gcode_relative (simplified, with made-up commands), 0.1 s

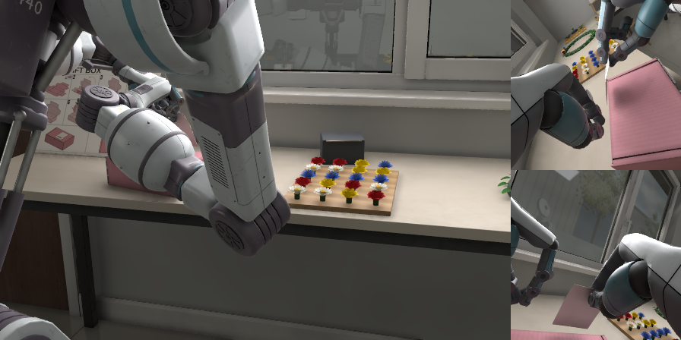R 641 233 935, 77 -3 -64, 59 -34 73, 0, tips 22 51 151, 25 65 154, 9 56 79. L 706 343 894, 3 -17 -98, -17 97 -17, 0, tips 21 -49 152, 29 -64 154, 6 -63 154. Base. Camera -542 -617 1199, 85 45 -28, 46 -89 -2

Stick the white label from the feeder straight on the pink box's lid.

T1 G91 G1 X-1.3 Y2.1 Z0.0 A0.0 B0.0 C0.0 S0.5
